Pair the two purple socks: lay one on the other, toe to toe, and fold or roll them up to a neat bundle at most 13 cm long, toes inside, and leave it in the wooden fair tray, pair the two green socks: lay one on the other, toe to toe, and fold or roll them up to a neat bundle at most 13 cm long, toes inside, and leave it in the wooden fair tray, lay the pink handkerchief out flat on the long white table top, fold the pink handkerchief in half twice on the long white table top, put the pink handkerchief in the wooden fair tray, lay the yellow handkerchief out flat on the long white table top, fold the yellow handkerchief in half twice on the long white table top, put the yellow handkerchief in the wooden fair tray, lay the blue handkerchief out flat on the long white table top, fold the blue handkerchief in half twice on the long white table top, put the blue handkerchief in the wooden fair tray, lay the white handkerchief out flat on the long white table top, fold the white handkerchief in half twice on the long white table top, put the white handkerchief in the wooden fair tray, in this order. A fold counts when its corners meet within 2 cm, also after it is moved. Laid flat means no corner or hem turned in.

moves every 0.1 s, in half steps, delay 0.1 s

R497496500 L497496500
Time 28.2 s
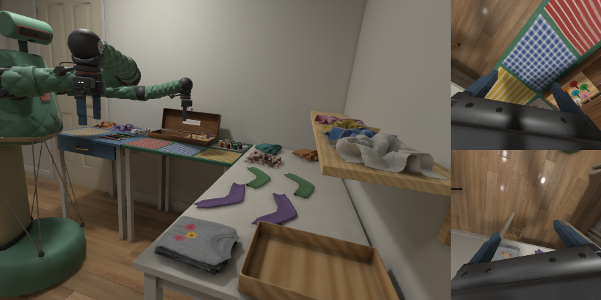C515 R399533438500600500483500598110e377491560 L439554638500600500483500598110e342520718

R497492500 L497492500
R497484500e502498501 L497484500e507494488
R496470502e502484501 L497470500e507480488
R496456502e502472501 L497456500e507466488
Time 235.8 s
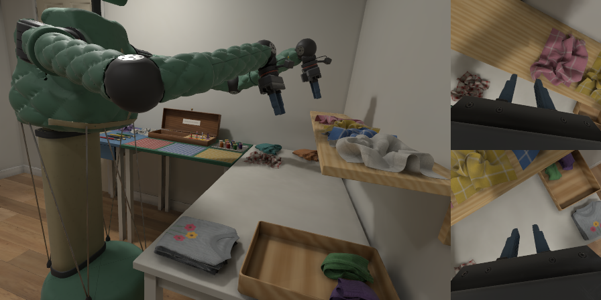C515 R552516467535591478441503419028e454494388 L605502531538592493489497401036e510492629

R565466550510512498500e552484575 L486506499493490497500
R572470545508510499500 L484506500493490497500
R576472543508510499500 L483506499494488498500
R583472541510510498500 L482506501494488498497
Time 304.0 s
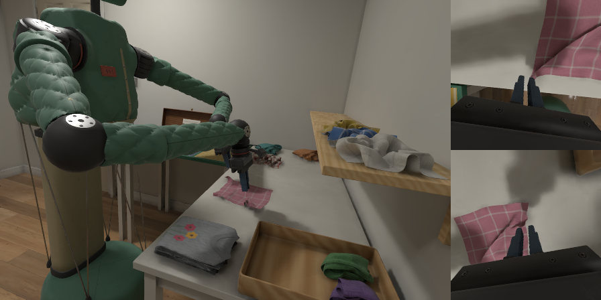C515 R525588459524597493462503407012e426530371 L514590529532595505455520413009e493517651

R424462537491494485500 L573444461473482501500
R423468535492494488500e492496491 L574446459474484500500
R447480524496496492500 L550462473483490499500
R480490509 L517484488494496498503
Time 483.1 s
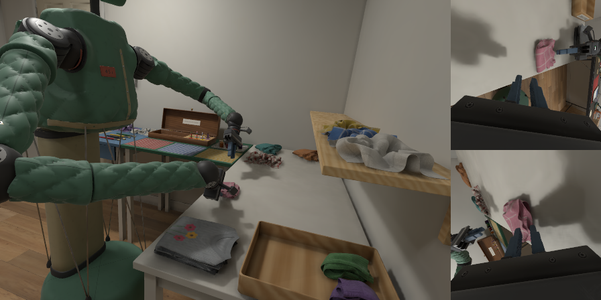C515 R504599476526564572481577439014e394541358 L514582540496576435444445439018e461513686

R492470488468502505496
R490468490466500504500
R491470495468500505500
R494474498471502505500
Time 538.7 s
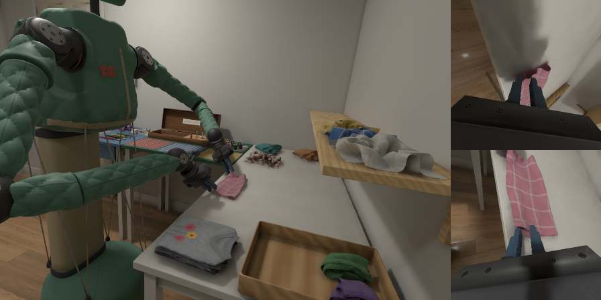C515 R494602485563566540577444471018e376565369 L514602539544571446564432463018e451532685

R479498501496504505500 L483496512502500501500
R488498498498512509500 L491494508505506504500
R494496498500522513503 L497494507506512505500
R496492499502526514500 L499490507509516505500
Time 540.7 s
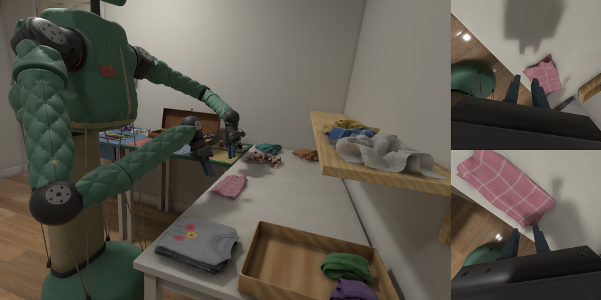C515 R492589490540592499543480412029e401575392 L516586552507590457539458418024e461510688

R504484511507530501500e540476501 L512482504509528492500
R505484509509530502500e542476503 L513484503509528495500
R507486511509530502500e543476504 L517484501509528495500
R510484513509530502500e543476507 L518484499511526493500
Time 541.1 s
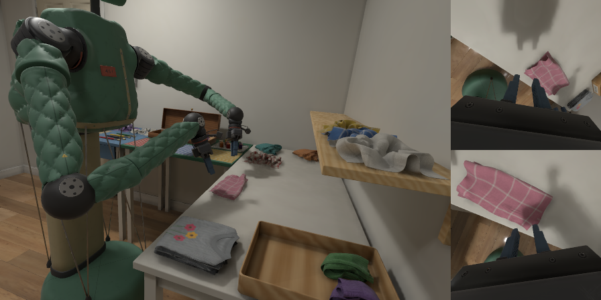C515 R494586492538592496523486404029e409570392 L520583553502592462519462410027e464510685

R509484515509528502500e542476508 L518484499509526492500
R509484515507528501500e542476508 L518486499509526492503
R509486515507530501503e542476508 L521486499509526492500
R510486516507530501500e542474511 L524484499509526495500
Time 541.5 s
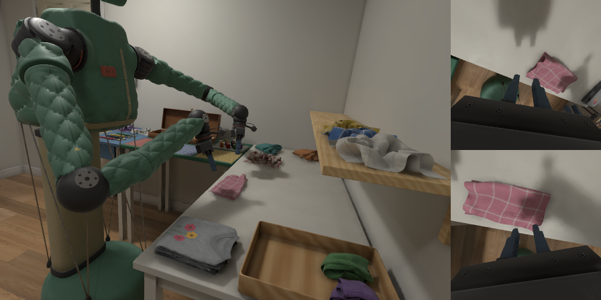C515 R496584496536593493502491400029e417565393 L524580553501595467500467405028e468510682

R513486516509530502500e542472511 L525486497509528495503
R512486517509530502500e544472512 L527486496509528492500
R513486516509530502500e544472512 L527488496509526492500
R512486517507528501500e541472513 L525486494509526492500
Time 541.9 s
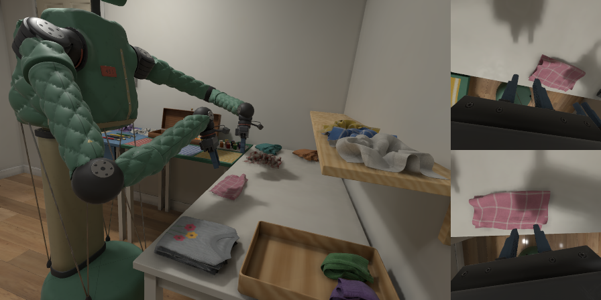C515 R499581499533594491480497402032e425559395 L530578552499596474479474406031e472511678

R512486517507526501500e537472515 L525486494508524493500
R508490512506518499500e525482510 L515490497507516495500
L503494497
R496496499 L497496497
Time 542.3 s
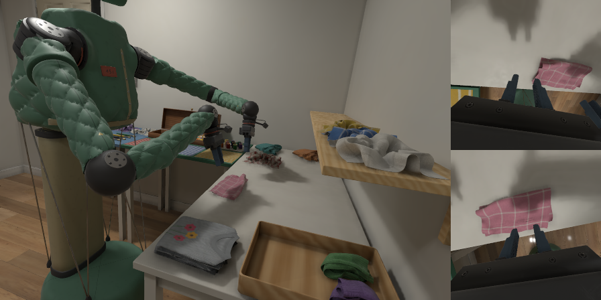C515 R501580502532594490468501405032e430556397 L534577552500598478468479408031e475511675

hold
hold
hold
R493498497493490502505e520470491
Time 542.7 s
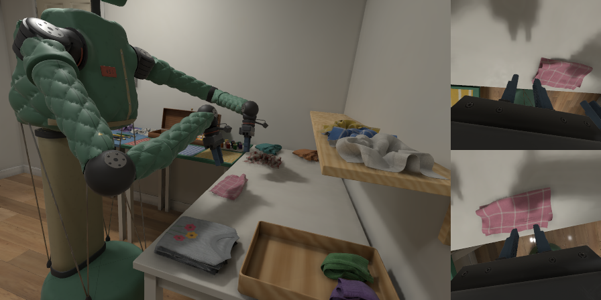C515 R501580502532594490468501405032e430556397 L534577552500598478468479408031e475511675

R487500494488478506509e535438479
R485498493485474506500e541422474
R483502492485474506503e538428479
R482502493485474506500e530446488
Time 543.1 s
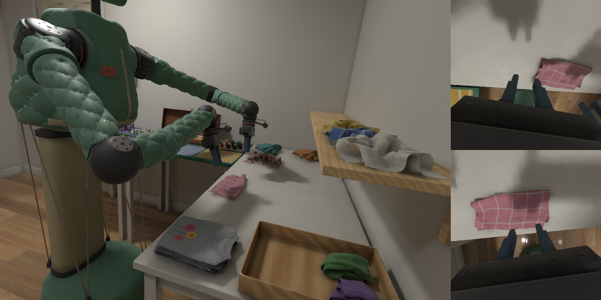C515 R499580501531594486484490402044e437542391 L534577552500598478468479408031e475511675

R485504493485472506504
R485504493485474506500
R485504493485474506504
R485506493485474506500
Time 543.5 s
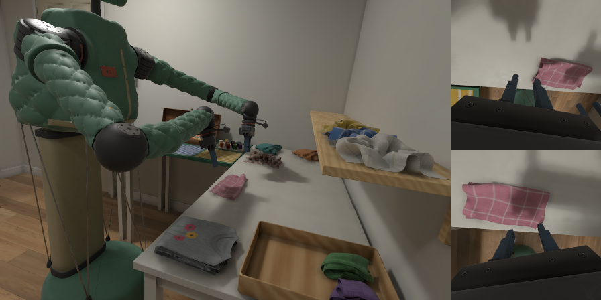C515 R496582499530594481502480402052e440536390 L534577552500598478468479408031e475511675

R488506493485474506504
R488508493485474506500
R491508492485472506504
R491508492485474506500
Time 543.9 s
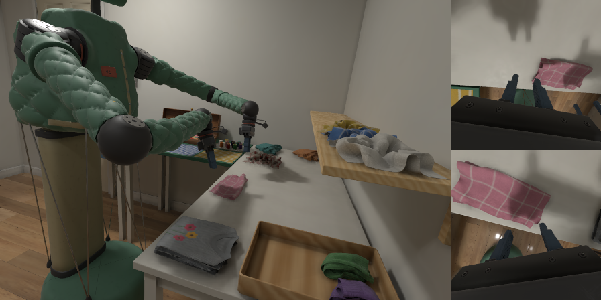C515 R494584498530592476524469408060e443531390 L534577552500598478468479408031e475511675

R492510491483474505503
R495510491484474500500
R495512491485472496503
R494514488485472493500
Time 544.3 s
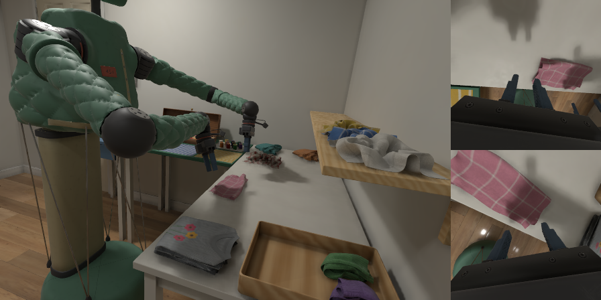C515 R493587496535590472541459419066e445526390 L534577552500598478468479408031e475511675

R496516489483472492503
R496520489485474493500
R498520490485474493503
R498522490485472493500
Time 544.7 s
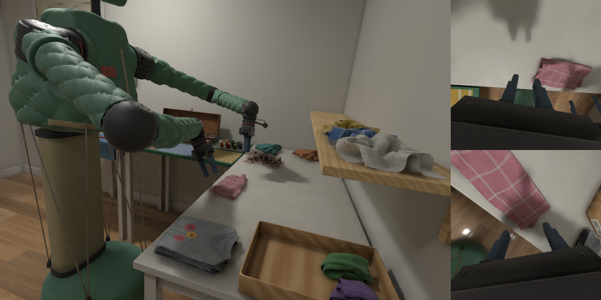C515 R493591494545584470553448434072e446523389 L534577552500598478468479408031e475511675

R496524492483472492503
R495526491485472493500
R496526492485472493500
R498526493485472493500e511482506
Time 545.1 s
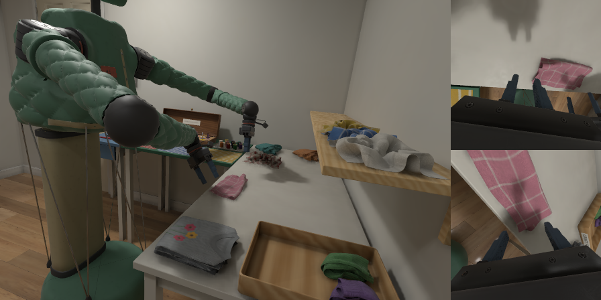C515 R493597492556578471562438452075e447519388 L534577552500598478468479408031e475511675

R498526496485474493505
R500524497485474493500
R500524497485474493500
R500524497491482495500
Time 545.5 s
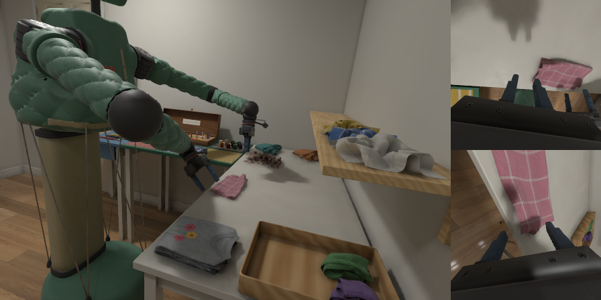C515 R493603492565572474566430472080e449516390 L534577552500598478468479408031e475511675

R498524499497494497500
R498524499e504510511
R501524498e509504515
R503524500e511498514
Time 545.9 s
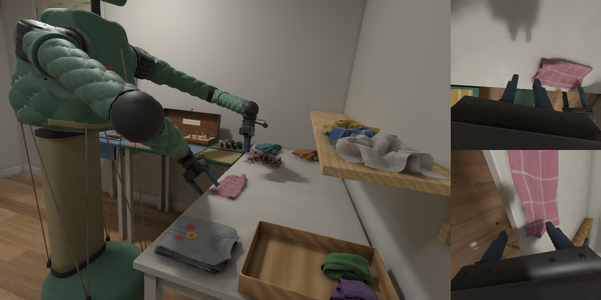C515 R494609492566571475566429475080e450518391 L534577552500598478468479408031e475511675

R501524498e511496514
R500514497e508496509
hold
hold
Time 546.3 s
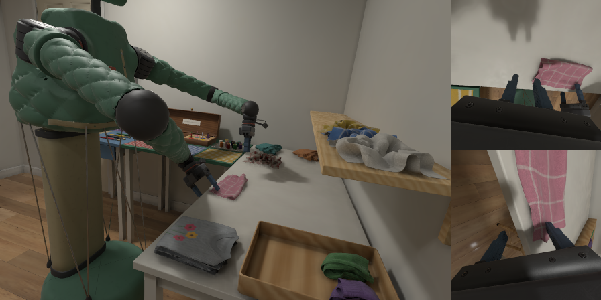C515 R494612491566571475566429475080e452517393 L534577552500598478468479408031e475511675

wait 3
R498500499
hold
R497500500
R497500500
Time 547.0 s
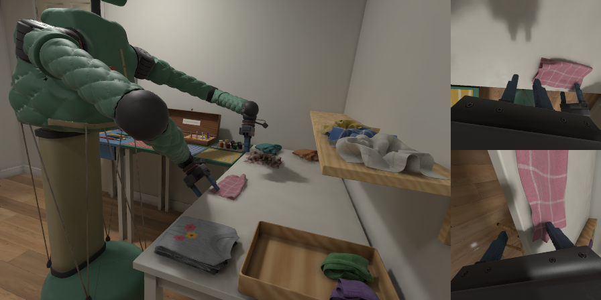C515 R494612491566571475566429475080e452517393 L534577552500598478468479408031e475511675

R498502499
hold
R497500497
hold
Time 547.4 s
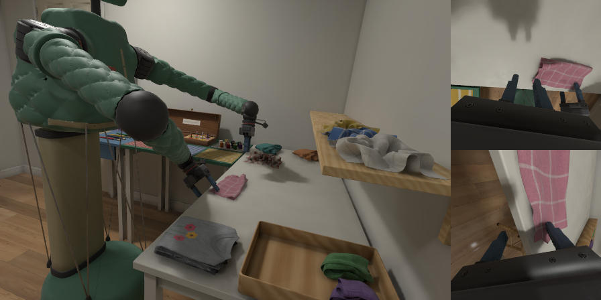C515 R494613491566571475566429475080e452517393 L534577552500598478468479408031e475511675

R497498500
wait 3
R498500499
hold
hold
R498502499
hold
hold
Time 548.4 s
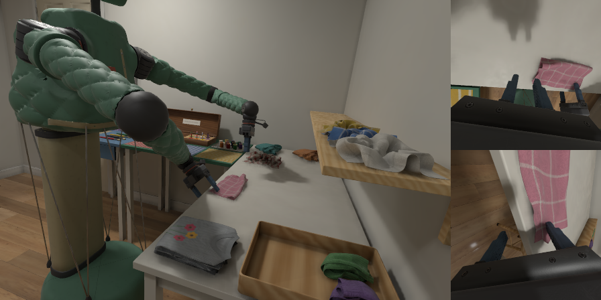C515 R494613491567570475566429475080e451518393 L534577552500598478468479408031e475511675

R498500499
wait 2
R493500499
R487500500
R483500502
R480500502
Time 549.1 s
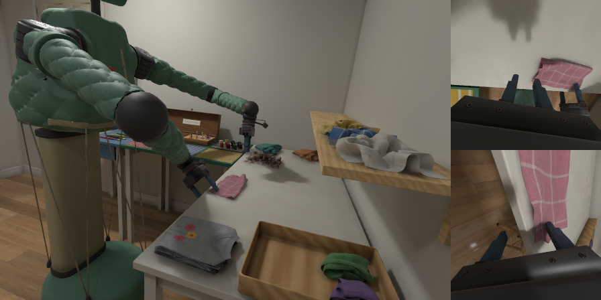C515 R493613492567570475566429475080e451518393 L534577552500598478468479408031e475511675

R480500502
R480500502
R480500502
R482500501
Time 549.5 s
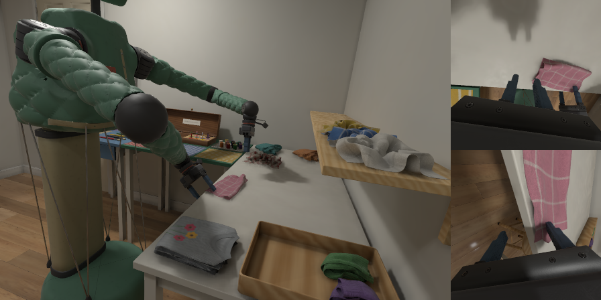C515 R490613492567570475566429475080e451519393 L534577552500598478468479408031e475511675

R482500501
R480500502
R483500502
hold
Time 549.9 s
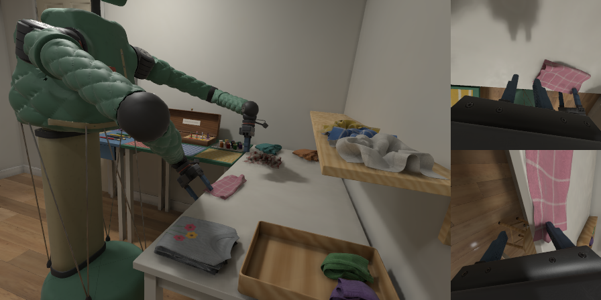C515 R486613493567570475566429475080e452518395 L534577552500598478468479408031e475511675

hold
hold
R501490498500504500486
R503482500501508498472
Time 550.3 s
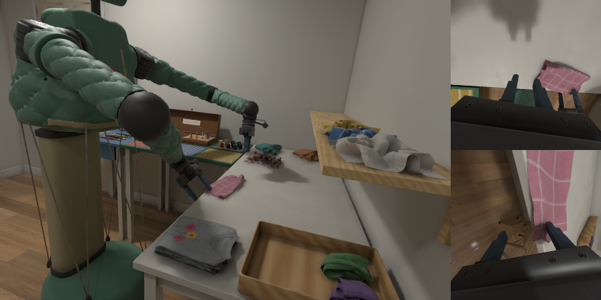C515 R486613493566570474565429475080e452518395 L534577552500598478468479408031e475511675

R504478501500508497500e508494509
R504480498498508496460e511492512
R504480498498506493460e510494513
R503484497498506493460e508496512
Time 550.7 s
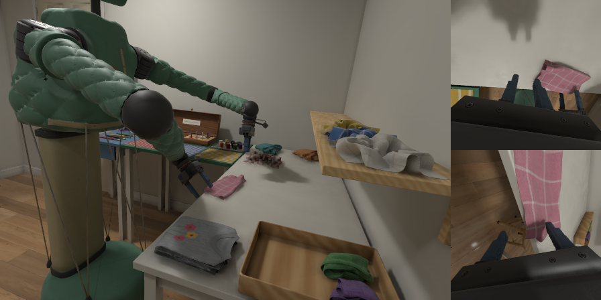C515 R487609493567568470562427472061e454517396 L534577552500598478468479408031e475511675

R501486498497506495463e508498512
R501488498497506495472e509500515
R498490499498506493500e509500515
R498490499498506493481
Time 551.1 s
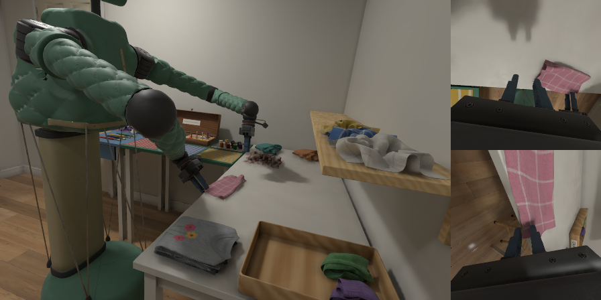C515 R488607492568564466557424471012e456516399 L534577552500598478468479408031e475510675

R498492499498506496500
R496500499498504499500
R497498497498502499500
hold
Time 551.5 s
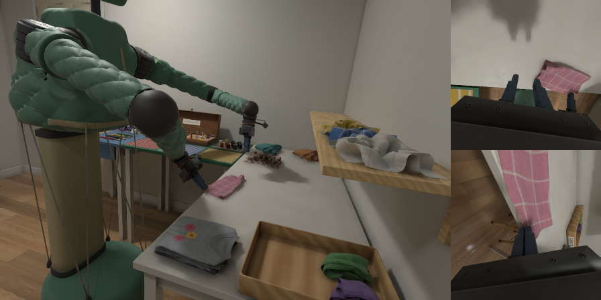C515 R488606492569562463555422470002e456517400 L534577552500598478468479408031e475511675

hold
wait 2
R497486500503500503500e504486498
R499472502503500505500e503480493
R501464498504500508500e500476487
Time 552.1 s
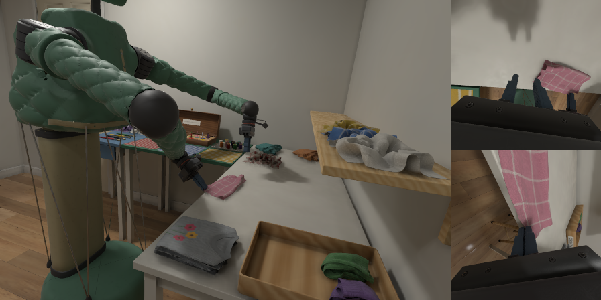C515 R488605492568563463555422470002e456516400 L534577552500598478468479408031e475511675

R503462497505500509500
R511456493507500513500
R522454489509500518500
R534456484512498520500
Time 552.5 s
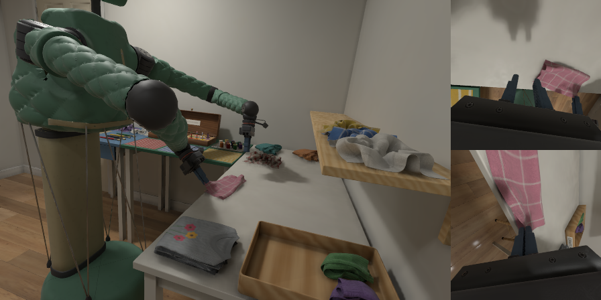C515 R490597492562570466562429467002e455508394 L534577552500598478468479408031e475511675

R541458481512498520500
R540464479511498519500 L495494493491502498500
R536474480509496518500 L494492488484502497500
R529482480509496518500 L491490485480502496500
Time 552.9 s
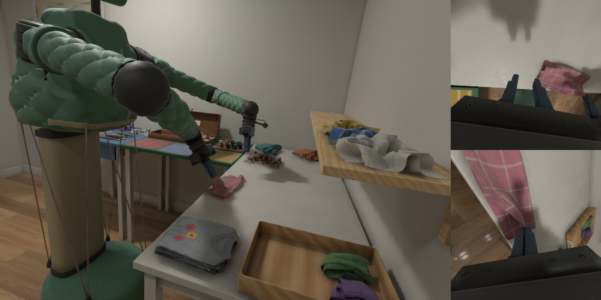C515 R497590489553580472571440463002e452501387 L534577551500597476467477408031e475511676

R519488482509498515500 L489490478480502496500
R500502484502500501500e495494491 L482494475481502498500
R486514489494500488500 L479496472483502499500
R475528493489500478500 L477496474484502500500
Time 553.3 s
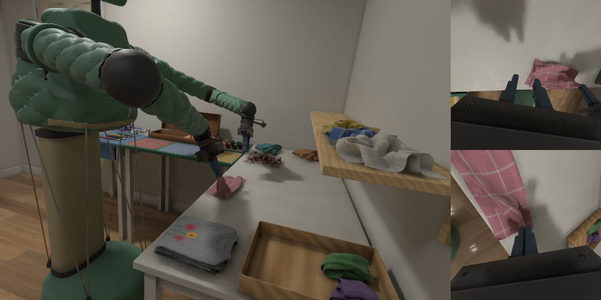C515 R502588485547585477576448461002e450497383 L532576547501593463465465413031e472511678

R469534493489500478500 L479496478484502500500
R470532496491500482500 L486496486
R474528497493500487500
R478528498493500489500
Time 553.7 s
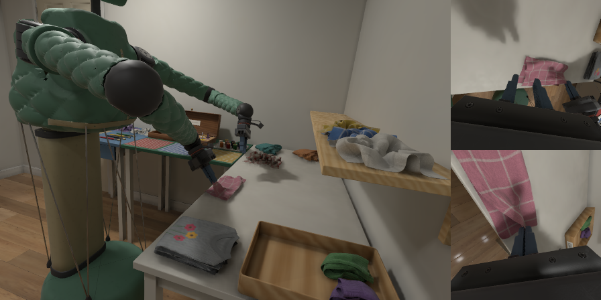C515 R496595484559575470567434466002e450504386 L528575543501589453464457417031e470512680

R480526499495500491500
R482526501496500489500
R484524500496500489500
R488514498
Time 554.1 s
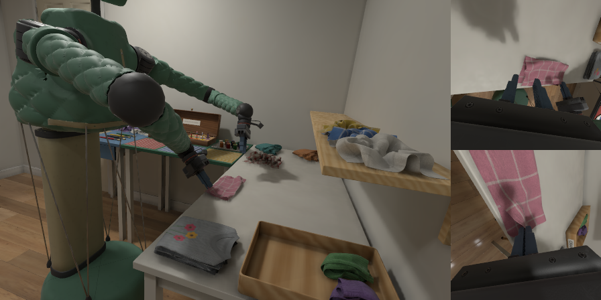C515 R492601484564570468562428468002e451510388 L528575543501589454464457417031e470512680

hold
hold
R497498500
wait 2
R498496499 L476518488508498493493
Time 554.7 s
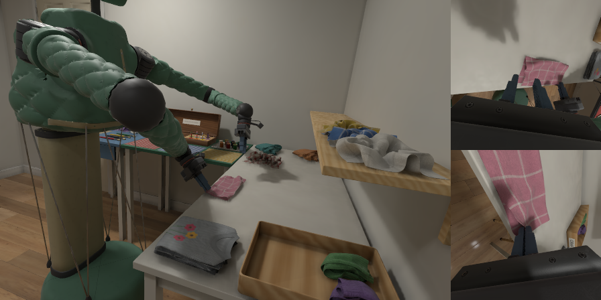C515 R491603484565568467561427469002e451511389 L528575543501589454464457417031e470512680

L455538476516496487485
L444546470519496482500
L453542475519496482493
L456542478519494482500
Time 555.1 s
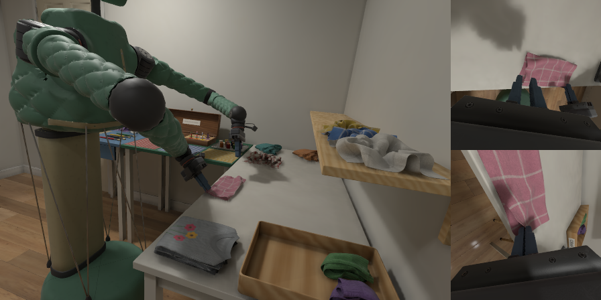C515 R491603484565569467561427469002e450511388 L520583539510592463463469412008e472517676

L462542480518494484492
L467542481518494484500
L472538480520494485500e524540455
L478536480517494485500e524536455
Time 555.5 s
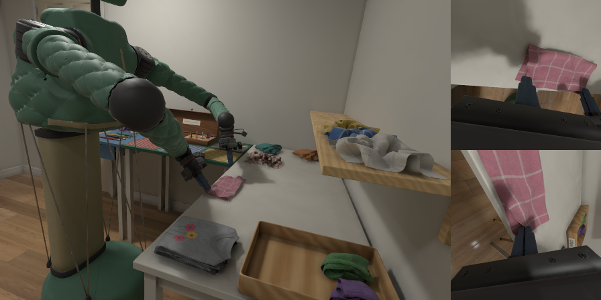C515 R491603484565569467561427469002e451511389 L513593535522595476464485408000e475525668

L482534481514496489500
L484534485513496490500
L488530490510496490500
R498494499 L494524495
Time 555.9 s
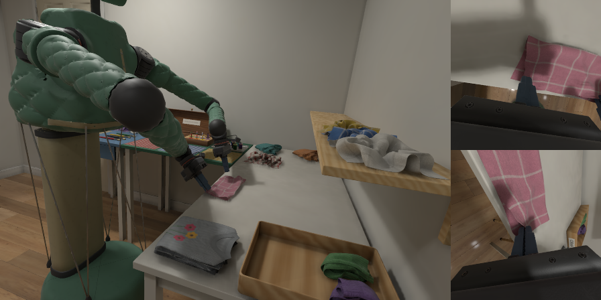C515 R491603484565569467561427469002e451511389 L510600531531594487467498406000e478532662

R498490499 L496518499
R500486500498500499500 L497512500
R500484500 L497508500
L498502499
